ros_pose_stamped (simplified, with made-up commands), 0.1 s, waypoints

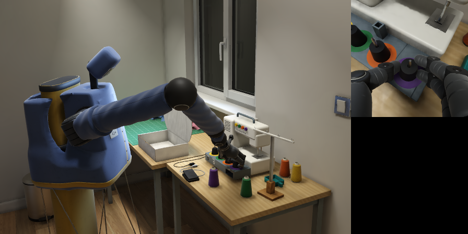R 751 176 91, 29 64 -71, 92 -40 1, 25, tips 0 -27 176, 15 18 178, -15 23 178. Camera 835 -1646 858, -21 94 -27, 98 21 -4
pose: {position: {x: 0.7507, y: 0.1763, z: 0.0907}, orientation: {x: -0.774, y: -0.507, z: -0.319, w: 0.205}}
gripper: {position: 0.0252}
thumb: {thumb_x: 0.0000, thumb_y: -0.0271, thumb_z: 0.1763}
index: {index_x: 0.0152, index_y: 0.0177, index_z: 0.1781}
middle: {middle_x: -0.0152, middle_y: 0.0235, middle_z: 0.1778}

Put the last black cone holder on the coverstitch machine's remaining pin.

pose: {position: {x: 0.7510, y: 0.1766, z: 0.0871}, orientation: {x: -0.774, y: -0.507, z: -0.320, w: 0.205}}
gripper: {position: 0.0108}
thumb: {thumb_x: 0.0000, thumb_y: -0.0199, thumb_z: 0.1738}
index: {index_x: 0.0152, index_y: 0.0102, index_z: 0.1752}
middle: {middle_x: -0.0152, middle_y: 0.0168, middle_z: 0.1759}
